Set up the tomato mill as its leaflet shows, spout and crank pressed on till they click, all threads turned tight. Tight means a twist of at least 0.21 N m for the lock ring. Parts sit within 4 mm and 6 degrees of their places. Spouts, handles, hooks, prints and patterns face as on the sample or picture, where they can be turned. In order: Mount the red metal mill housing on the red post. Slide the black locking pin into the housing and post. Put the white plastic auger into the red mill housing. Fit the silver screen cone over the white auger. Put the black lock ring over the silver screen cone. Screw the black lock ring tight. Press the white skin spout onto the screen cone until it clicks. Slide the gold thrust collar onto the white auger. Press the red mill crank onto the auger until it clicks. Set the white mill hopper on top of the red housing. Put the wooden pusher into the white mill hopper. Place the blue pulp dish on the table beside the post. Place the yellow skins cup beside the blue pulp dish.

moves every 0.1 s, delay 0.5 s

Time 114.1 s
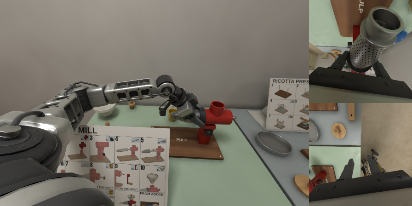C535 R616568268500600500519500402041e615512195 L547585350570570509504482598071e437554334 E541534

L500500501517500499500
L501500503515500499500
hold
hold
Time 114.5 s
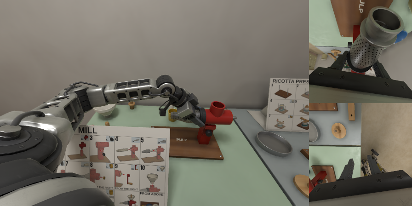C535 R616568268500600500519500402041e615512195 L547585350570570512504479598071e437554334 E541534

L500498501
hold
hold
Le499496501
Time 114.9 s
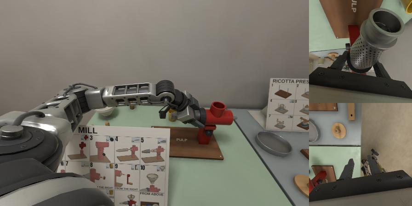C535 R616568268500600500519500402041e615512195 L547586350571567523504464593071e436555333 E541534

Le498490502
Le498485503
Le498484503
Le499484503
Le500483503
Le500485502
